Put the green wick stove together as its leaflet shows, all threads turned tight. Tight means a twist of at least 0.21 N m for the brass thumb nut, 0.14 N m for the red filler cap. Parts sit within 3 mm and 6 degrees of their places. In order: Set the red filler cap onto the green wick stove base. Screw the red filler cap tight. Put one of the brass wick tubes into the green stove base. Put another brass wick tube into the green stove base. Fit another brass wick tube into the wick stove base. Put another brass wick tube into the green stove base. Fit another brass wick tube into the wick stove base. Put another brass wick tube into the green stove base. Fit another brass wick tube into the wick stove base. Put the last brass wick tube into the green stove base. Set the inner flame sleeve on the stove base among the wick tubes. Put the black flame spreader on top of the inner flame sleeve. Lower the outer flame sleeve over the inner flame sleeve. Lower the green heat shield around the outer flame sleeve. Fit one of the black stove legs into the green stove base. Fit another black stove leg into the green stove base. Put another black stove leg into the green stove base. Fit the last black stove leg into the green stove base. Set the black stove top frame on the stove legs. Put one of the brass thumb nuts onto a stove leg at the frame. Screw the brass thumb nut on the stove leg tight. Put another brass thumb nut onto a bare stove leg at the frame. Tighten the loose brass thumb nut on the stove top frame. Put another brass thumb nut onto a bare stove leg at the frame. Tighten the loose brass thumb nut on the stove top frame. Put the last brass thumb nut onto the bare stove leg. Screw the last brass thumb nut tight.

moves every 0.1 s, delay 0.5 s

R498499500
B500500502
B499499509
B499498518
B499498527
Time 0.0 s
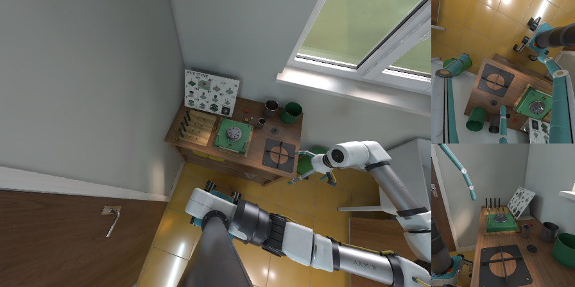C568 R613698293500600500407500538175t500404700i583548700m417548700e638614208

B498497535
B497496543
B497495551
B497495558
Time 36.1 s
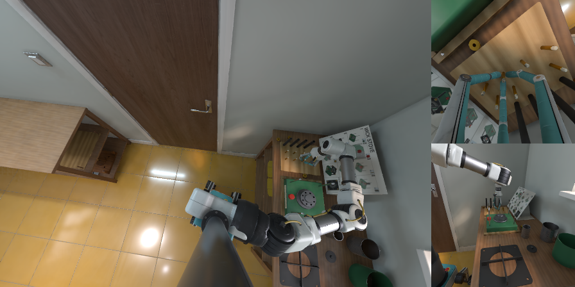C568 R660771328500600500470500595010t500489700i510506699m490506699e642682241

R498497500t500508496i489493495m511493495
R498489500i490495496
R498477499
R498460497
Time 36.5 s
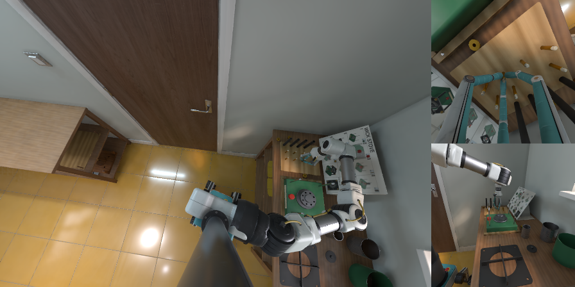C568 R660771328500600500470500595006t500493701i509506700m491506700e642682241

R498447492
R497440482500501500500
R495440471
R493446458
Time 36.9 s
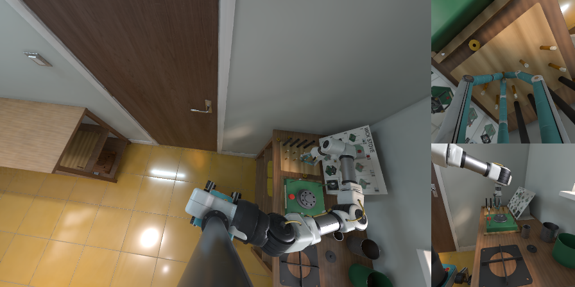C568 R660768328500600500470500595004t500493699i508505699m492505699e642681241

R492454448500502501500
R491463440
R490470436
R489476433499501500500
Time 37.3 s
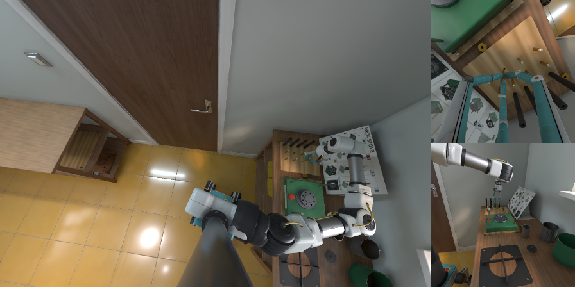C568 R660752324500600500471500596004t500493699i508505699m492505699e645674235

R489481431499502500500
R489486430
R489489430
R489492430500502501500e474448443
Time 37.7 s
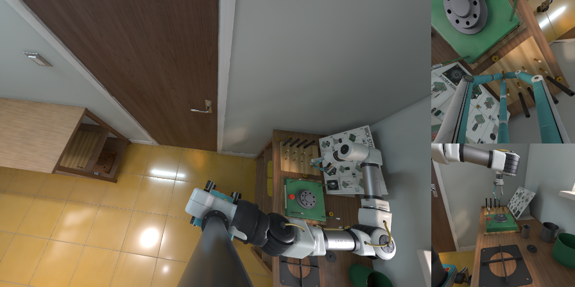C568 R658740309500600501472499596004t500493699i508505699m492505699e646667222

R489495430e469449445
R489498430500502501500e465452448
R489502432e464457455
R491517448
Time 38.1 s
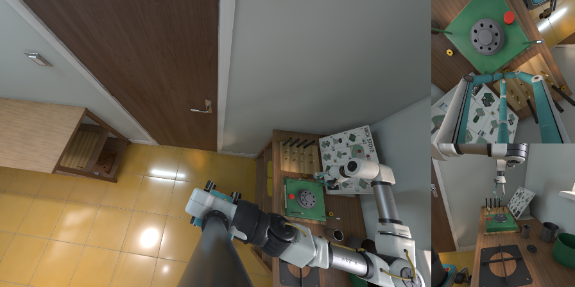C568 R655734287501600500474500597004t500493699i508505699m492505699e643654202

R494531467
R496537484
R498532494m511495495
R499520498
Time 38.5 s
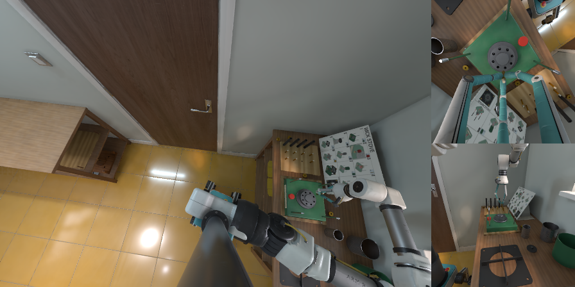C568 R653733265500600501475500597004t500493699i508505699m492505699e635636183

hold
hold
hold
R498499500
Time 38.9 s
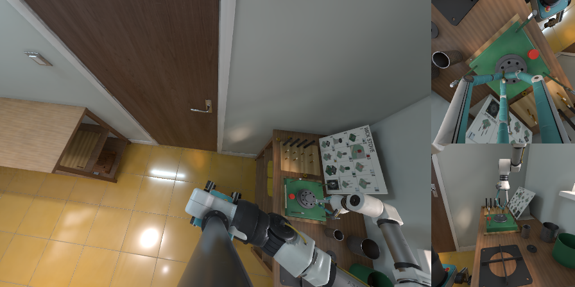C568 R652742254499600501476499597004t500493699i508505699m492505699e629629177

hold
hold
Rt500506498i489496496m510494496
R499499500
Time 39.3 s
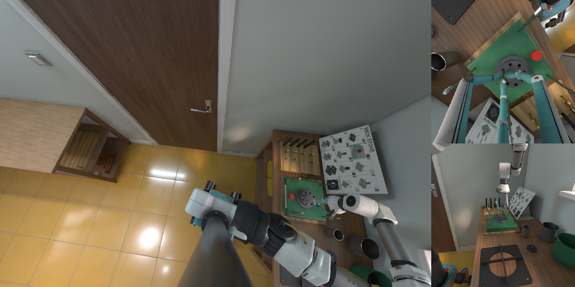C568 R651746254499600500476500597004t500493699i508505699m492505699e630631178

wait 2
R498503500500501500500
R498507499
R498510499
R499511499
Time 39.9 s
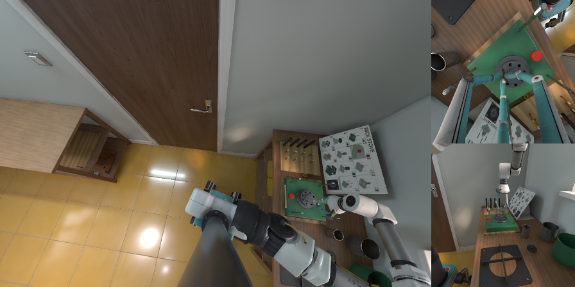C568 R651746254500600500476500597004t500493699i508505699m492505699e630631178

R499512500
R499513500
R498515500
R498514500
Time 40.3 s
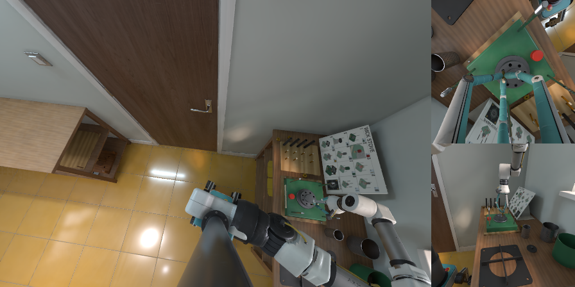C568 R651747254499600500477500597004t500493699i508505699m492505699e630631178

R498510500
hold
hold
hold
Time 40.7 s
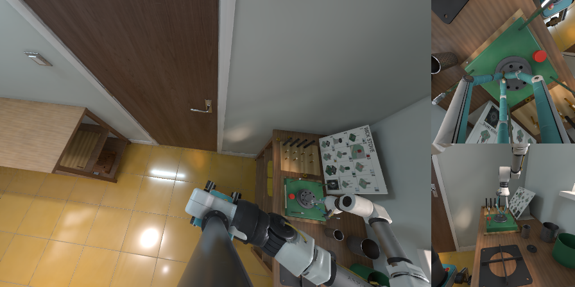C568 R651752254499600500477500597004t500493699i508505699m492505699e632633180

hold
Rt500503499i495497498m506497498
Rt500501500i500500501m500500501
Rt500499500i501501500m499500500
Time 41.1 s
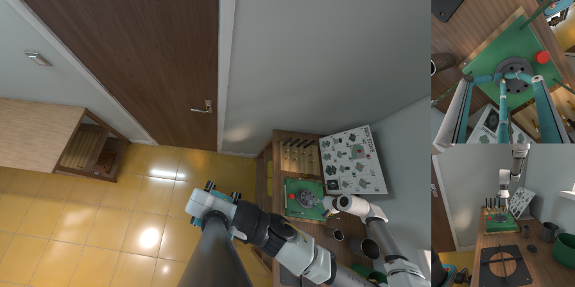C568 R651755254499600500477500597004t500493699i508505699m492505699e633634181

Rt500498500i501501500m499501500
Rt500498500i501501499m498501499
Rt500497500i502501500
Rt500496500i502501500m498501500
Rt500496500
Ri501500500
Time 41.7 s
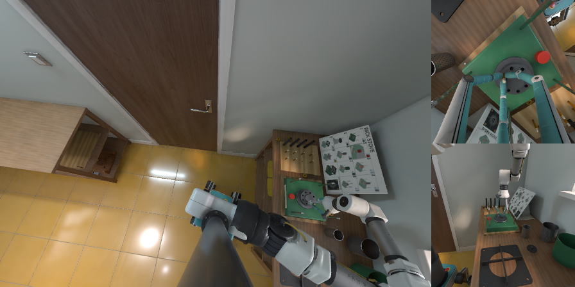C568 R651755254499600500477500597007t500492699i509506700m490506700e633634181

hold
R499493500
R499484500
R499469503t500498500i502501500m498501500
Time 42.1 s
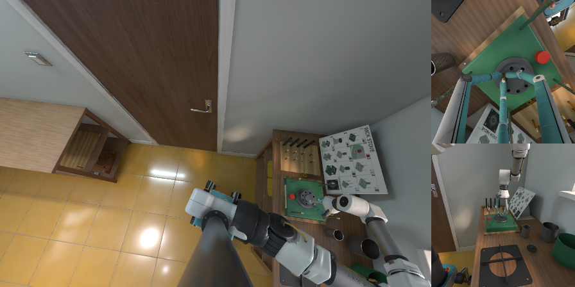C568 R651755254499600500477500597012t500488699i511507699m489507699e633634181

R498454508e492493490
R497451522
R496460540500499500500
R495475556
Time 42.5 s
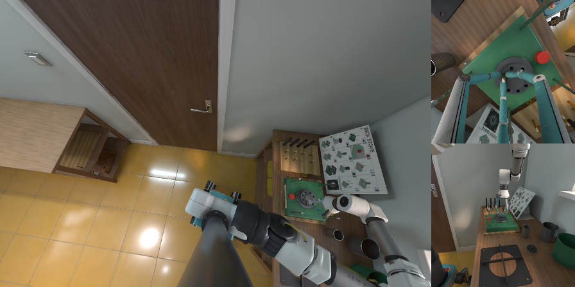C568 R651754254499600500477500597015t500486699i512507699m488507699e632634181

R494488567
R494496571
R493500572500499500500
R494503572
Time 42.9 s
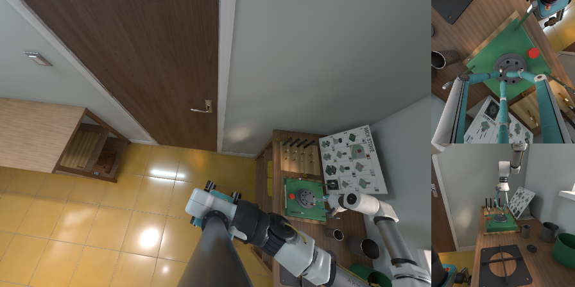C568 R651742258500600501477499597019t500484699i514508699m486508699e631632179

R494505572500499499500
R493508572
R493510571
R493515570e504536567
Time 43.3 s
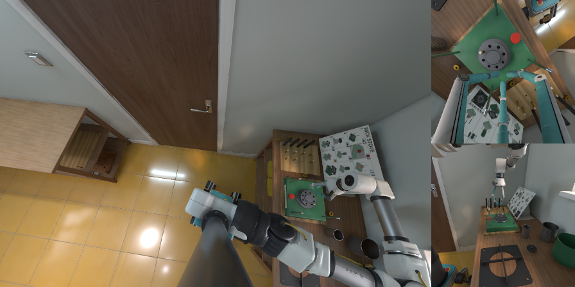C568 R650738278499600500476500597019t500484699i514508699m486508699e639643190

R493520568501499499500e499532565
R494528562
R495536553
R496539538
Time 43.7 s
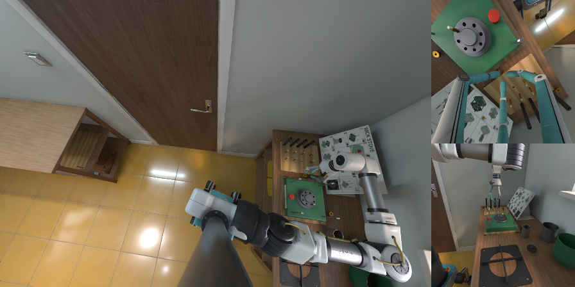C568 R647741304499600500475500597019t500484699i514508699m486508699e646664215

R497536523
R498526510
R498515503
hold
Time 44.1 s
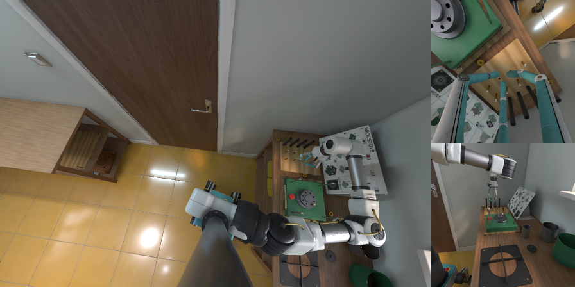C568 R646749324499600500474500597019t500484699i514508699m486508699e645674235

hold
R499499499500500500500
hold
hold
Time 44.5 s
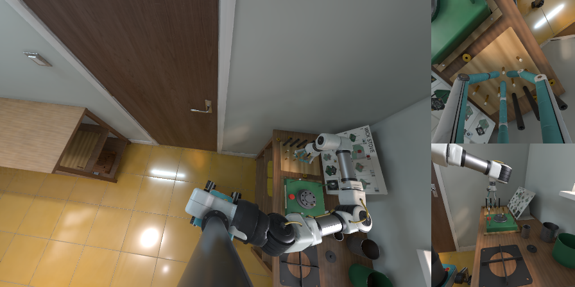C568 R646759330500600500474500597019t500484699i514508699m486508699e643679241

hold
hold
hold
R499498499
hold
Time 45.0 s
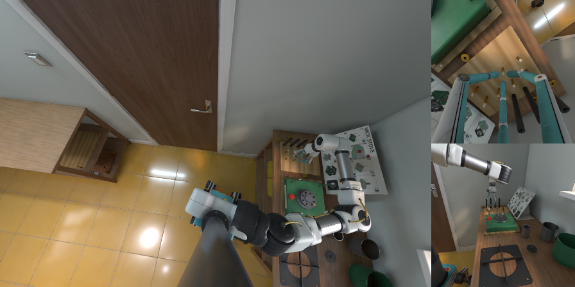C568 R646760330500600500474500597019t500484699i514508699m486508699e643679241

hold
R499506500
R499513500
R499521500
R499524500
R498523499
R498519500
R498512499
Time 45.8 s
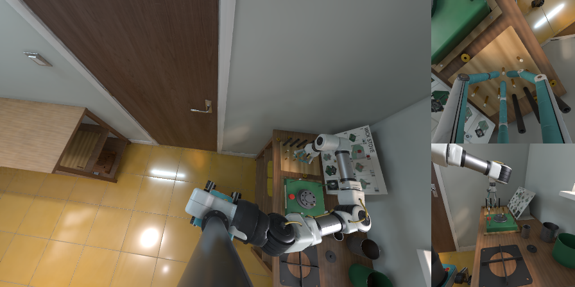C568 R646761330500600500474500597019t500484699i514508699m486508699e643679241

hold
hold
Rt500503500i498499500m502499500
Rt500505500i496498500m504497500
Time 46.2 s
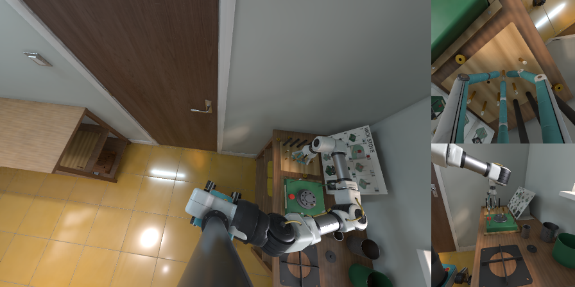C568 R646768330500600500474500597019t500484699i514508699m486508699e642682241

Rt500505500i496498500
Rt500505500i496498500m504497500
Rt500505500i496497500m504498500
Rt500505500i496497500m504498500
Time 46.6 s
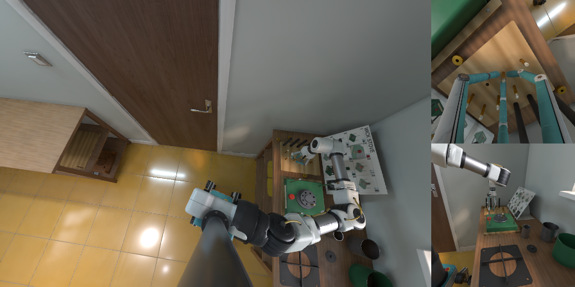C568 R646771330500600500474500597019t500484699i514508699m486508699e641683242

Rt500502499i497498499m503498499
Rt500506497i492495496m508495496
R499498500t500508497i489494495m511493495
R499489500t500508497i490494496m510494496
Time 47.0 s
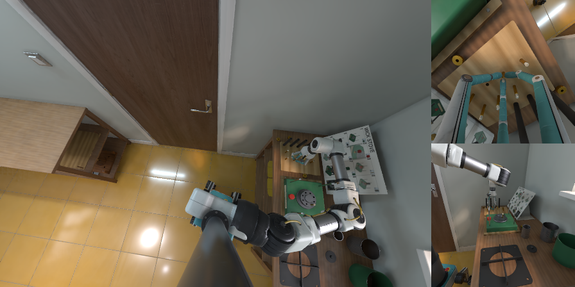C568 R646771330500600500474500597007t500491700i509506700m491505700e641683241

R498477499
R498460497t500507497
R498448492
R498441482
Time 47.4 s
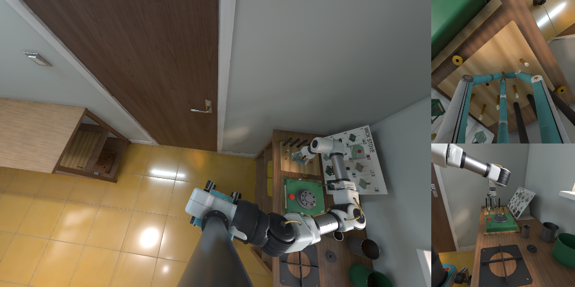C568 R646771330500600500474500597005t500492699i508505699m492504699e641683241

R498440470
R497446457
R497453447
R497463439
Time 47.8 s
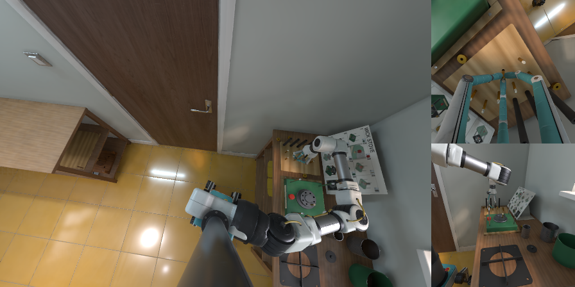C568 R646763329500600500474500597004t500492699i508505699m492504699e642681241

R497470435
R496478432
R496482431
R496486429
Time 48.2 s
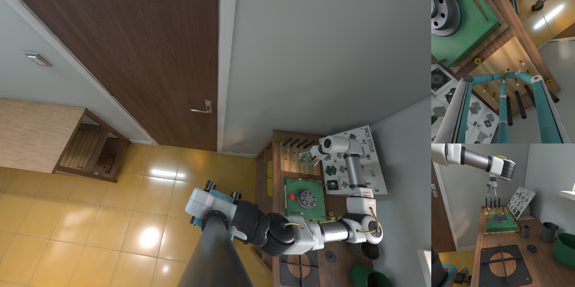C568 R646744318500600501474499597004t500492699i508505699m492504699e646671228

R496489429
R496492429e473446438
R496495429
R496497429
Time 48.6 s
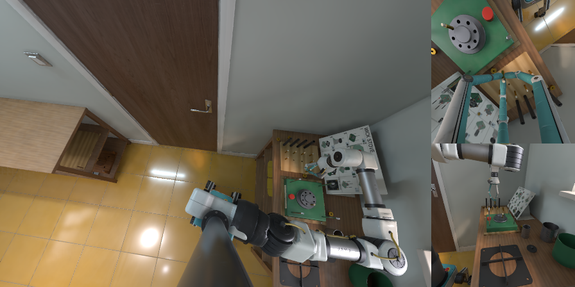C568 R645736300500600501474499597004t500492699i508505699m492504699e646662213

R496502431500501501500
R496517447
R497532466
R498537484
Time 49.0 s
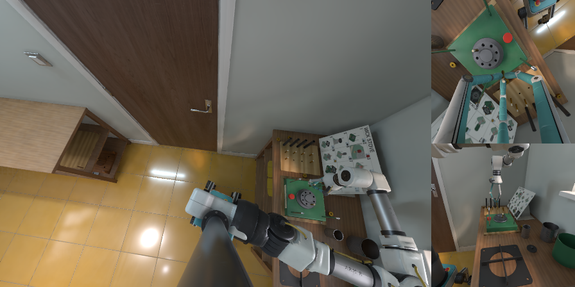C568 R645733278500600500474500597004t500492699i508505699m492504699e640645192

R499532494
R499520498
hold
hold
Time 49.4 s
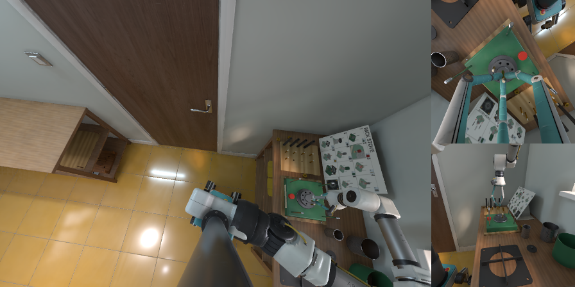C568 R645736258500600501475499597004t500492699i508505699m492504699e630630177

Rt500506498i490495495m510494495
hold
hold
hold
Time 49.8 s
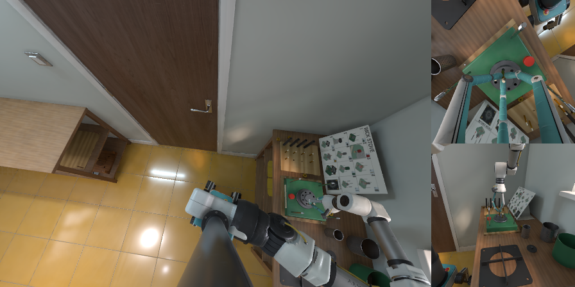C568 R645746255499600500475499597004t500492699i508505699m492504699e630630177

hold
hold
R498499501
hold
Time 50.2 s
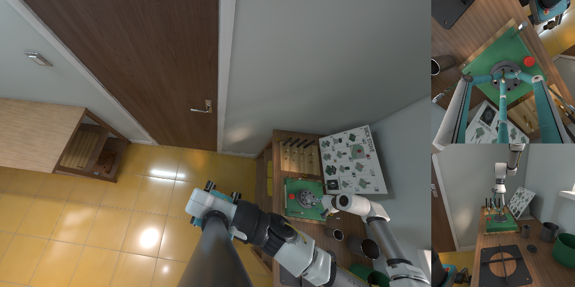C568 R645746255499600500475499597004t500492699i508505699m492504699e630630178

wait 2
R499503499
R500507499
R500510499e503507502
R499511499e503508502
R499512500
R498513500
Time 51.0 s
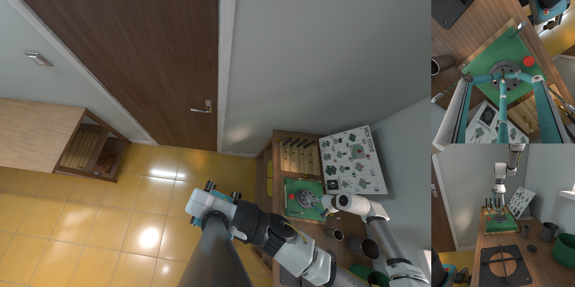C568 R644746255499600500475499597004t500492699i508505698m492504699e630630178

R498514500
R499514500
R499510500
R499505500
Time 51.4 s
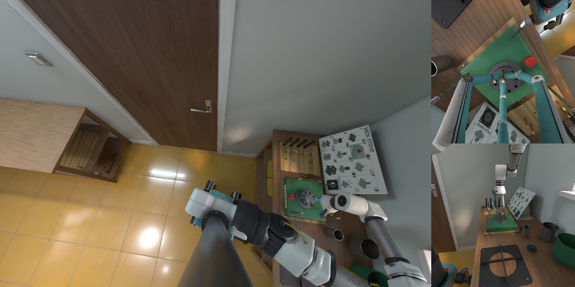C568 R645749255499600500475499597004t500492699i508505698m492504699e631632178

hold
hold
hold
Rt500503499i495497498m505497498
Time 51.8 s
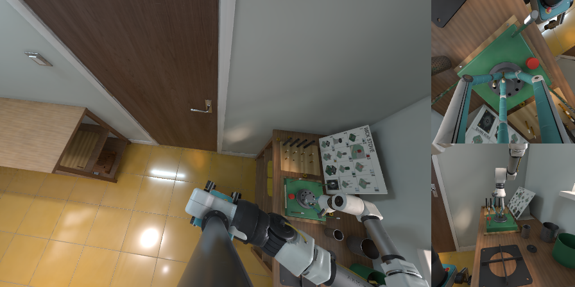C568 R644754255499600500475499597004t500492699i508505698m492504699e632634180

Rt500499500i500500501m500500501
Ri501500500m499500500
Rt500499500i501501500m499501500
Rt500498500i502501499m498501499
Rt500498500
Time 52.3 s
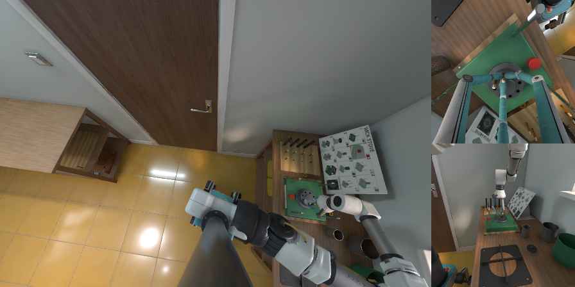C568 R645755255499600500475499597004t500492699i508505698m492504699e633634180

Rt500497500m498501500
Ri501501500
R498493500t500498501i501501501m499501501
R498483500t500499500
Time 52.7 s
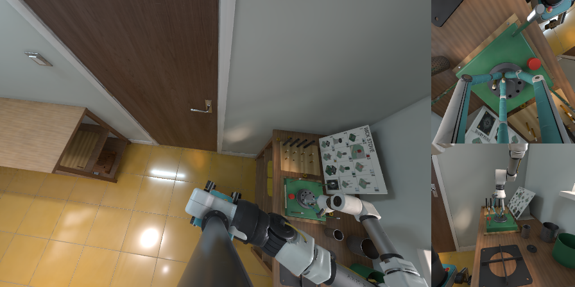C568 R645755255499600500475499597009t500490699i510506699m490505699e633634180

R500469503t500498500i502501501m498502500
R503454508t500498500m498501500
R508451520500499499500
R515460537500498500500i501500500
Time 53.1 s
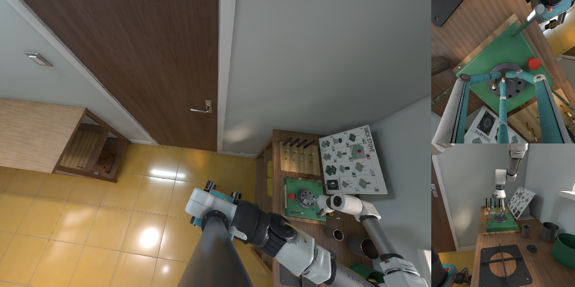C568 R645755255499600500475499597013t500487699i511507698m489506699e633634180

R521475552499497500500
R526488562499497500500
R528496566500497500500
R528500567500497500500
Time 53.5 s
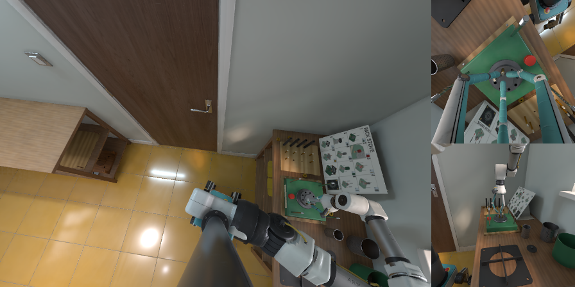C568 R645746256499600501475499597018t500485699i513508700m487508699e631632179

R527503567500497499500
R527505567500497499500
R526508567501497499500e513545563
R526510565501497499500e509538566
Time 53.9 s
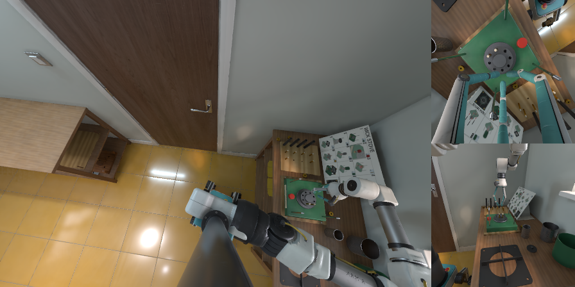C568 R652738272499600500472500596018t500484700i514508700m486508700e636639186

R526515564500497499500
R526520562500497499500
R524528558500497499500
R520536549500497499500
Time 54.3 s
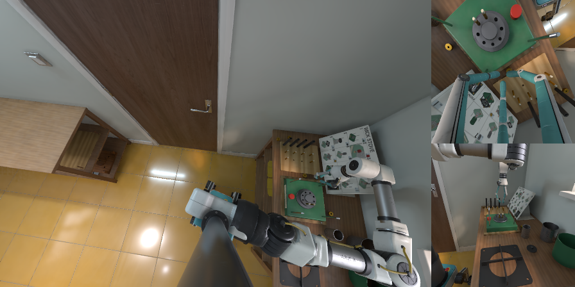C568 R662740296499600500468500595018t500484700i514508700m486508700e645660209

R514539536
R508536521501498498500
R503527510
hold
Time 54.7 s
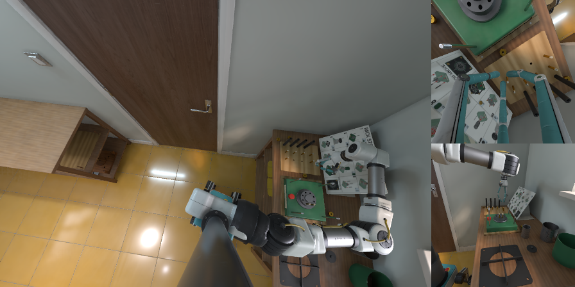C568 R671746316498600500465500594018t500484700i514508700m486508700e645670231

R500505500
hold
R499499499
hold
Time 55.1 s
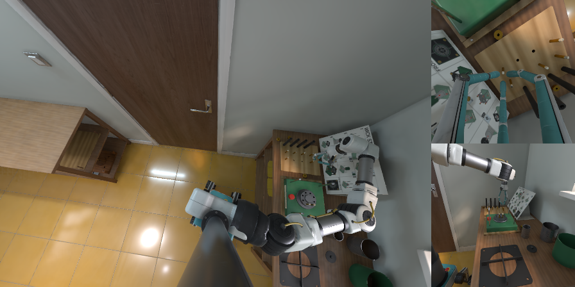C568 R675757325499600499463500593018t500484700i514508700m486508700e644675241

hold
hold
hold
R498498498
hold
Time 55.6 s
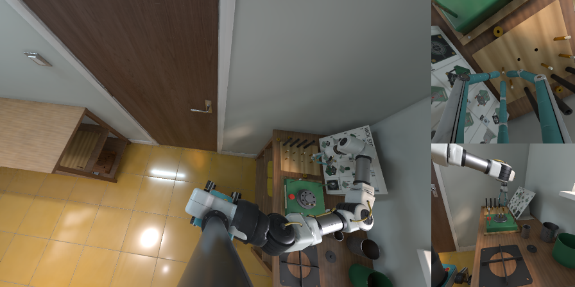C568 R675759326500600500462500593018t500484700i514508700m486508700e643677242

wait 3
R499506500
R499514500
R499521500
R499524500
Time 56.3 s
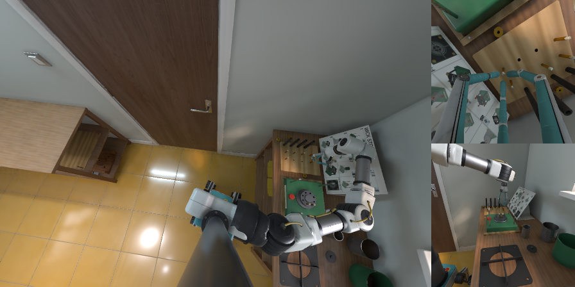C568 R675759326500600500462500593018t500484700i514508700m486508700e643677242

R498522500
R498519500
R498512499
hold
hold
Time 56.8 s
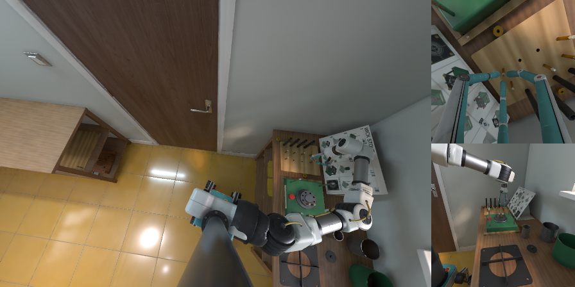C568 R675763326500600500463500593018t500484700i514508700m486508700e643678243

Rt500503500i497499500m503499500
Rt500505500i496497500m504498500
Rt500505500i496497500m504498500
Rt500505500i496497500m504497500
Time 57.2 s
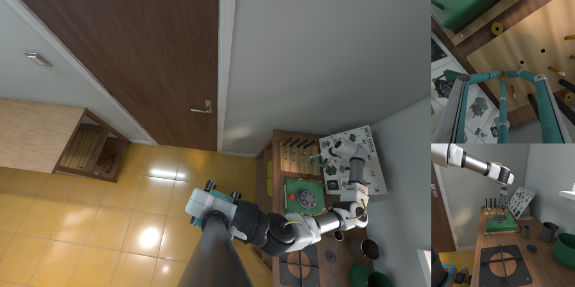C568 R675770326500600500462500593018t500484700i514508700m486508700e642681244

Rt500505500i495498500m504497500
Rt500501500i499500500m501500500
Rt500504498i494497497m506497497
Rt500508497i489494495m511494495
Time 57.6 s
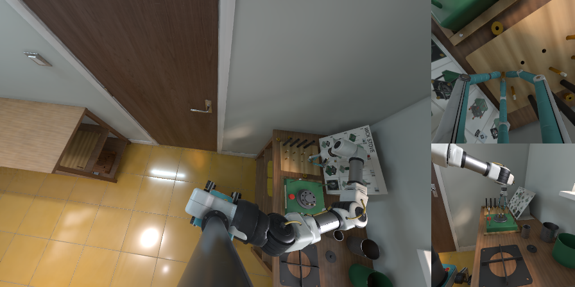C568 R675771326500600500462500593013t500487700i511507700m489507700e642681244

R499497499t500508497
R499488499i490494496
R498475499
R497457496500499500500m511494496
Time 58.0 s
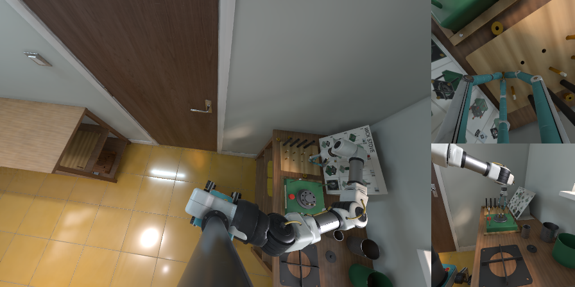C568 R675771326500600500462500593007t500491700i509505700m491505700e642681244

R496443491500498500500
R493437480500496500500
R490437467500494500500
R485445454500493500500
